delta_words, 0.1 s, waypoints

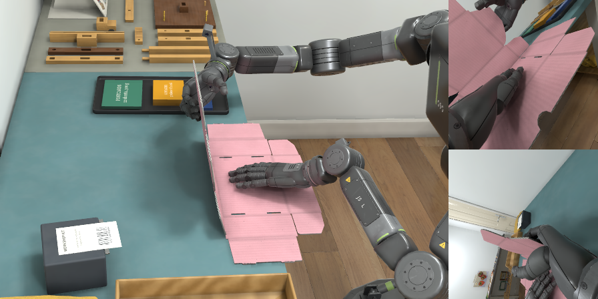R 6 772 1390, 33 -16 -93, -88 32 -36, 57, tips 15 11 125, 21 83 125, 4 84 125, -13 85 122, -27 86 110. L 162 981 1293, -25 96 10, 89 27 -37, 30, tips 55 -104 74, 27 -143 97, 4 -155 100, -18 -145 97, -40 -124 85. Base. Camera 1722, 3 55 84, 100 -5 0

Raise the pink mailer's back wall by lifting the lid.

R right 60 down 4 away 7 tipaway 2 ccw 1 tipleft 17 close 1t500501500i500500500m500499501r501496500l500499499 L right 3 down 10 near 2 tipnear 1 tipright 3 close 15t499500500i500506506m499511511r501505505l500499499 B500500500
